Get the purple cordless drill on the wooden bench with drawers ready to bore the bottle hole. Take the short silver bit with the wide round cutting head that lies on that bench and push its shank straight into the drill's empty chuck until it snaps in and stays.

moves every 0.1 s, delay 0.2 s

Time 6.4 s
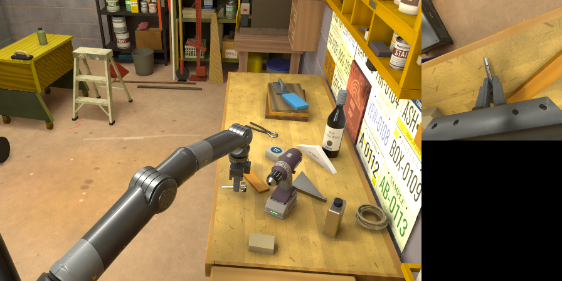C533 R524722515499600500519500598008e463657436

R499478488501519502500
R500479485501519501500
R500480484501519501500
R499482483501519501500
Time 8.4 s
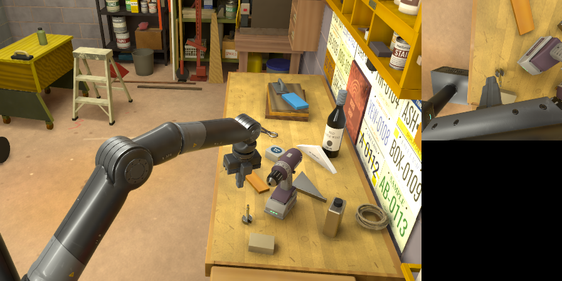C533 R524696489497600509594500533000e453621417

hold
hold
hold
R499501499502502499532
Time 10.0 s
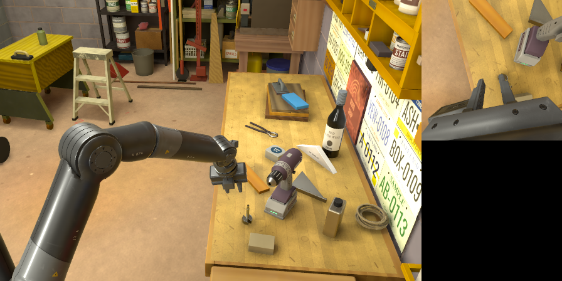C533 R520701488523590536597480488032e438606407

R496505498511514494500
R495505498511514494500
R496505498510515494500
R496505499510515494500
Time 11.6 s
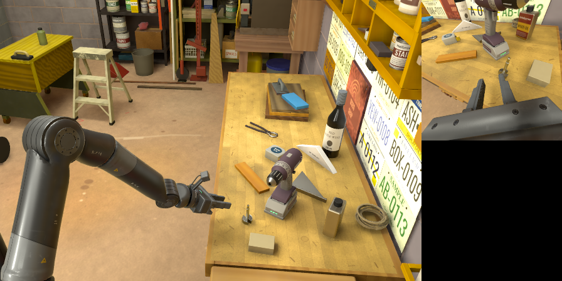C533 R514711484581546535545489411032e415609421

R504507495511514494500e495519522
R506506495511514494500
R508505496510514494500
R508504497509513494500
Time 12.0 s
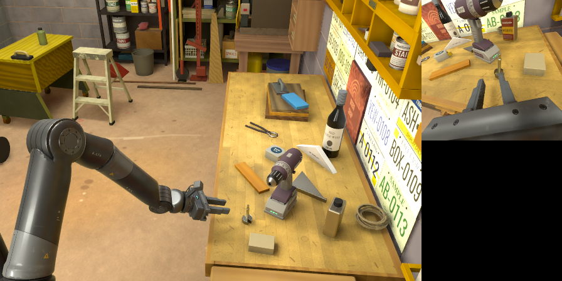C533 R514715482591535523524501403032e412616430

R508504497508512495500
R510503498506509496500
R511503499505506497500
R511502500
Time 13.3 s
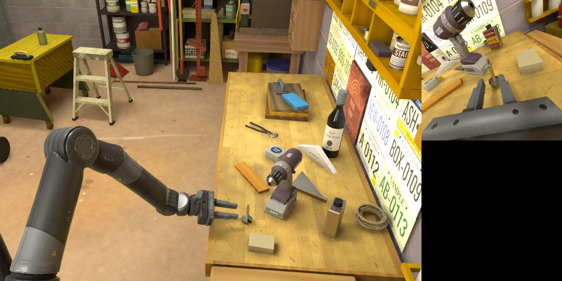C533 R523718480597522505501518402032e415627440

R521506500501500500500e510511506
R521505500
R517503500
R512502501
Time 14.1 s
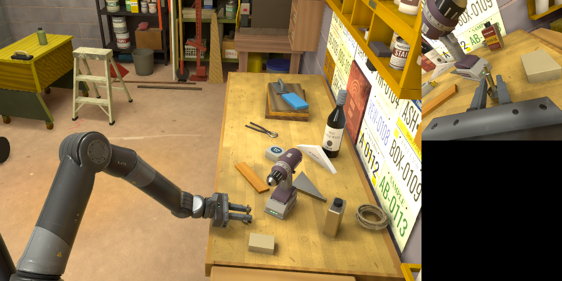C533 R535721481597522505501519402022e422632442

hold
R500499499500500500500
hold
hold
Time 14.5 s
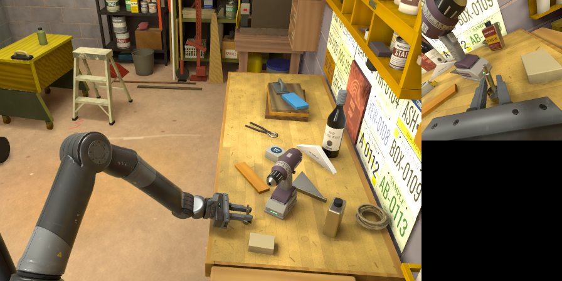C533 R535721481597522506502519402022e422632442

hold
hold
hold
R498493500499499501500
R496487500498498503500
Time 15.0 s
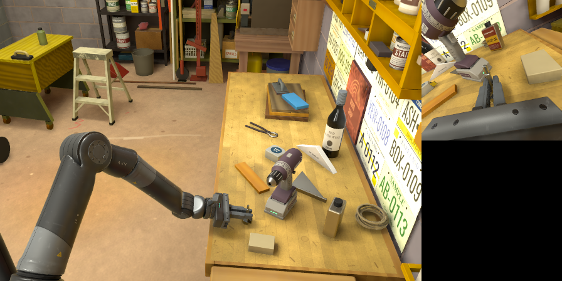C533 R535721481597522506502519402008e422632442

R496484500496496507500
R496487500494494510500
R496487499492493512500
R495486499491492514500
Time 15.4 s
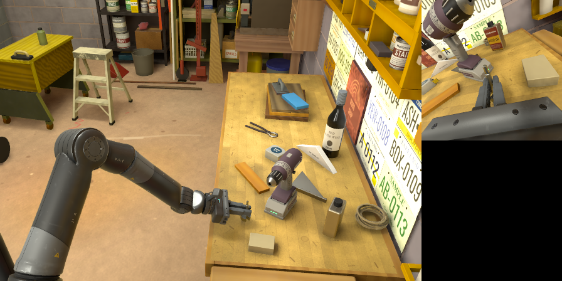C533 R534716481595529509505514401008e422627439

R495485497491492514500
R495485496492492514500
R495486496492492514500
R495486495491491514500
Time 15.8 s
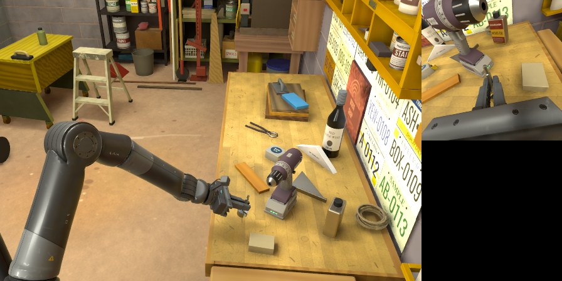C533 R532711480587548514515503401008e422616428

R495487494491491514500
R495486493491491514500
R496486492491491514500
R496487490491491515500
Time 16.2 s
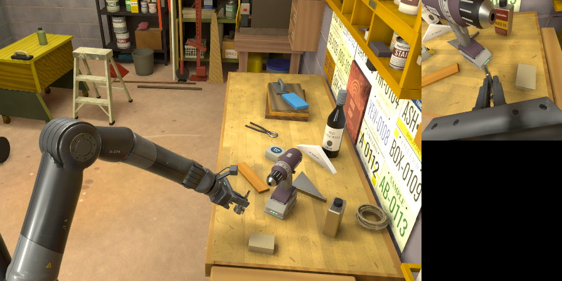C533 R530705478574566517527495404008e426607416

R496488490491491515500
R495488489491491514500
R495489487491491514500
R497489486491491515500
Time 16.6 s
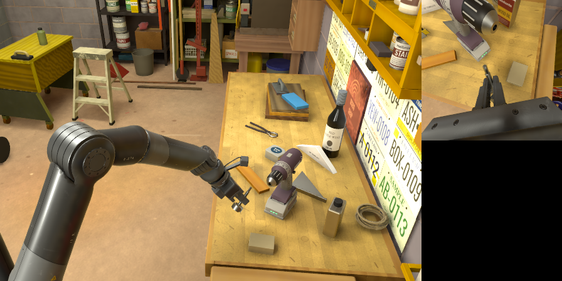C533 R528699474557581516540490409008e438602400

R498490485491491515500e522503480
R498490485491491514500e524505481
R499491484491491514500e525507483
R500491484491491514500e525510485
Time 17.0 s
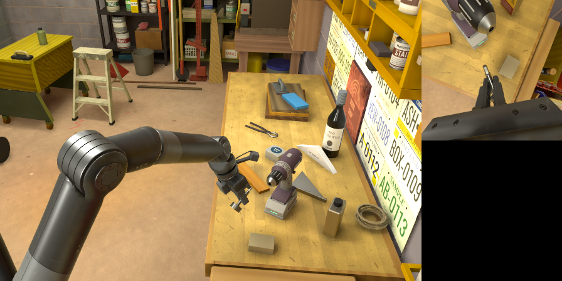C533 R527695468537592510554487417008e446602391

R501492483492492514500e526512487
R502492483492492514500e527514489
R504492483491492514500e529518492
R506492485491491514500e530522496
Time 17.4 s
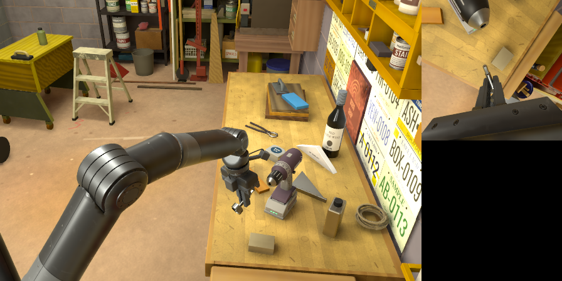C533 R527691461518598502566489426008e456605384

R509494489491491514500e533527502
R511495495491492514500e534533509
R512496500492493512500e532536515
R511497505493494511500
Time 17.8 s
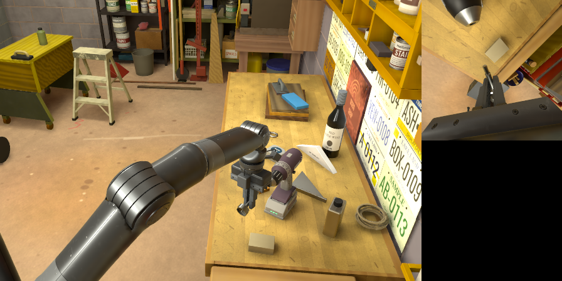C533 R530688456498599490577495436008e468614382

R510499509494495508500
R510500512496497505500
R508499510
R506500508
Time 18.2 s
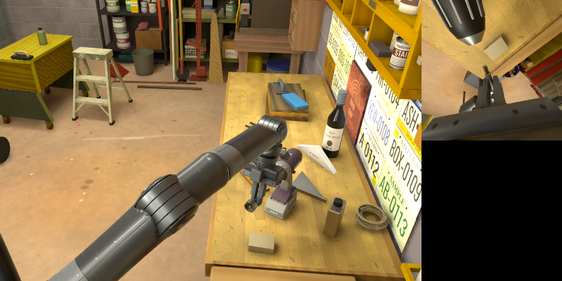C533 R534687458486597480582500443008e479628391

R503499505
R502500502
R500499501
hold
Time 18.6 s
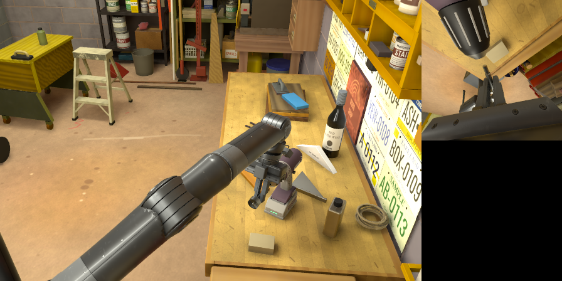C533 R537687461485597479582500443008e481634397

hold
hold
R502499503
R504498506501499500500
R505499507
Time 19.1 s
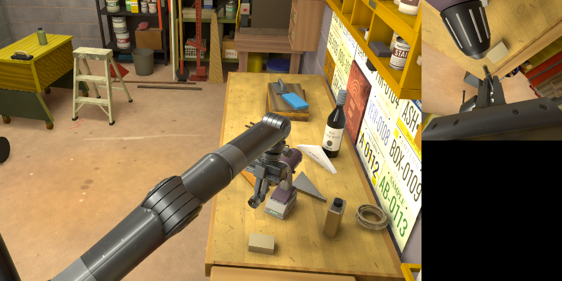C533 R537687461485597479582500443008e481634397

R505499506500500499500
R506500508
R506499509
R506500509
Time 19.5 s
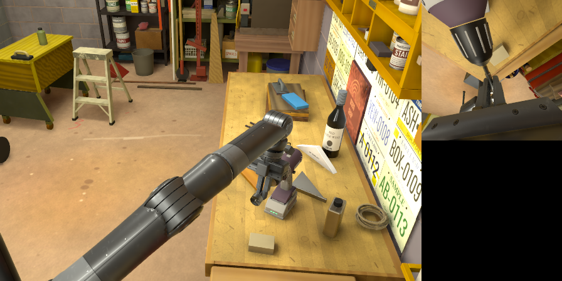C533 R539687464486597480583500444008e481637400

R506499508
R505503507
R504504506
R503505505
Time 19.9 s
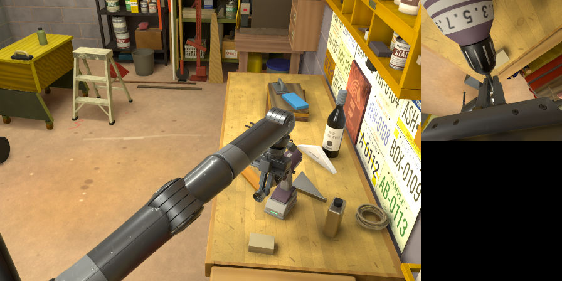C533 R541687468486597480583500444008e482643406

R503508505
hold
R502508504
R501505502
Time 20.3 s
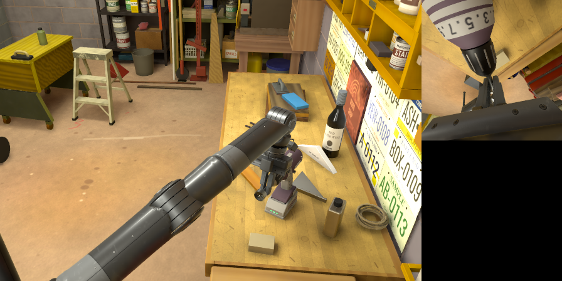C533 R542687469486597479583500444008e482647410

R500501500
R498500498
R497499496
R497499496
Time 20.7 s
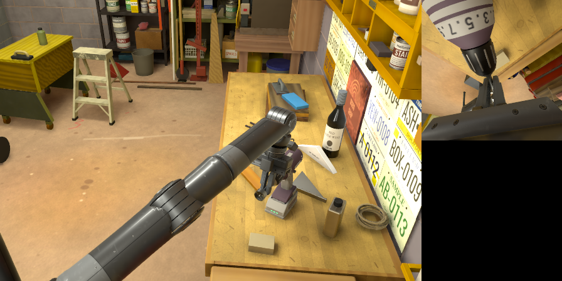C533 R542687469486597479583500444008e482647410

hold
hold
hold
R499499498500500500518
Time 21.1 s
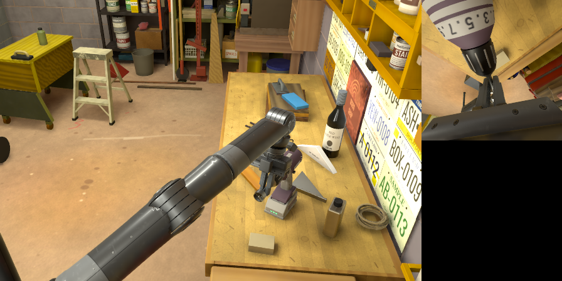C533 R542687468486597480583500444008e482644408

hold
hold
hold
hold
hold
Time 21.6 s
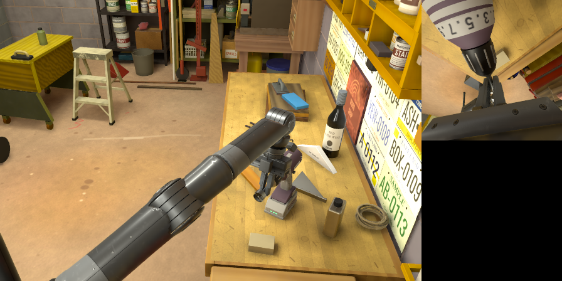C533 R541687468486597480583500444008e482644407

R499499500500500500540
R499493500500500500540
R499484499500500500540
R498474498500500500540
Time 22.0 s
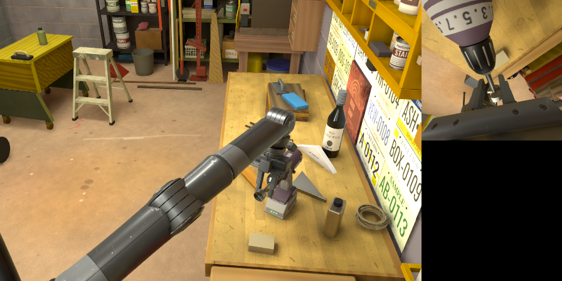C533 R541687468486597480583500444035e482643407

R497466495500500500540
R495465492500500500540
R493468490500500500539
R493475491
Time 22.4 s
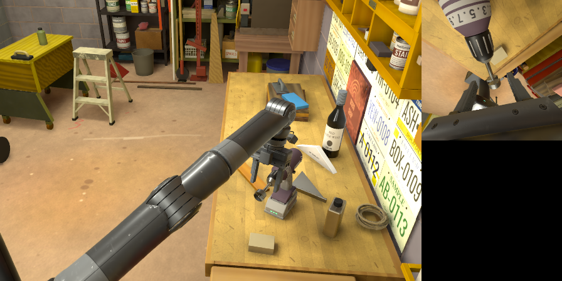C533 R540677467486597480583500444071e480643409

R494483493
R497492495
hold
R500500500
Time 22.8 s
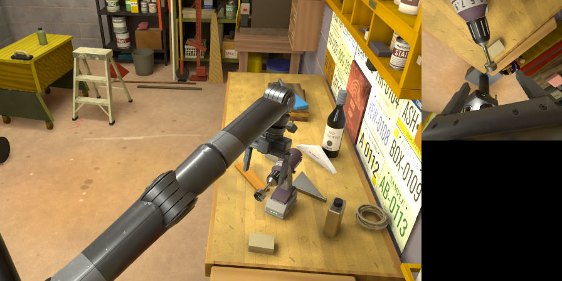C533 R538667463487597480583500444107e478638407

hold
hold
hold
hold
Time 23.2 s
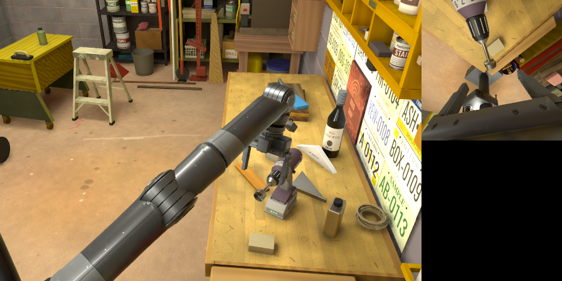C533 R538666463486597480583500444110e478637406

hold
hold
hold
hold
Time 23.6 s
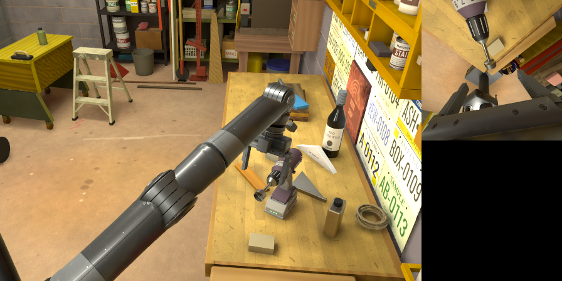C533 R538666463486597480583500444110e478637406

hold
hold
hold
hold
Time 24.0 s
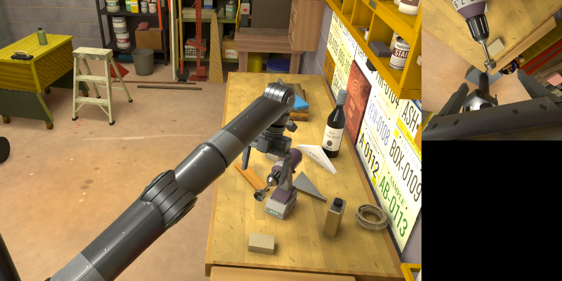C533 R538666463486597480583500444110e478637406

done
